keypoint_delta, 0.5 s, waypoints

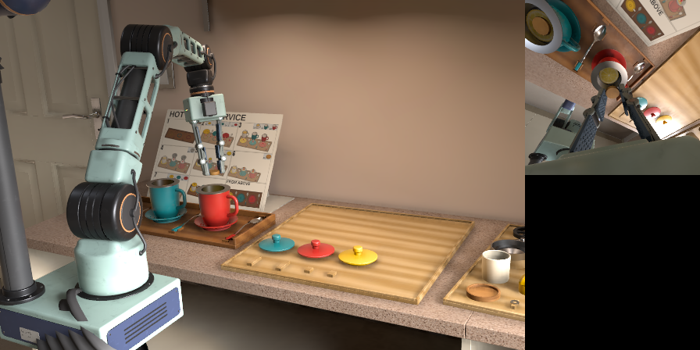R -155 432 1682, 8 98 -20, 92 0 39, 29. Base. Camera 1411, -2 27 96, 100 6 0

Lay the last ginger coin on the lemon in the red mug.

R493497509505500502496500499 B500500500
